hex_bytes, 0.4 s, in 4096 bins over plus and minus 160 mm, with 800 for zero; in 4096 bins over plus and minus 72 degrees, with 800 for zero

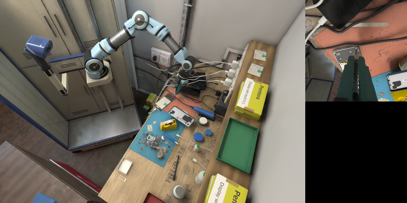R 139 896 708, -22 97 -10, 40 0 -91, 7. Camera 970, -2 82 58, 100 3 0

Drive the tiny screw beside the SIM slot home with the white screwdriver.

7EF83580A8BD803B24FFF
